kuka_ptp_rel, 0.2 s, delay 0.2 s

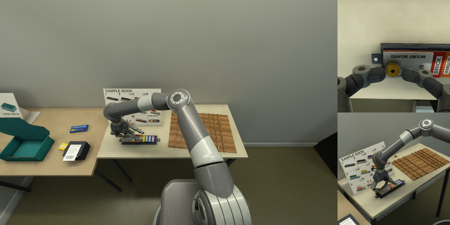R joints -11 79 65 80 128 -80 20, 503 474 56, 1 2 -100, -4 -100 -2, 24, tips 0 -25 158, 30 124 157, 0 22 160, -30 123 159. Torso joints 876. Base. Camera 18 157 892, 65 0 -76, 1 -100 0

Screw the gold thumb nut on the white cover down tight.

PTP_REL {A1 0.57, A2 2.29, A3 3.69, A4 -1.15, A5 -0.24, A6 -4.51, A7 -21.15}
SET_torso({t1 -6.6})
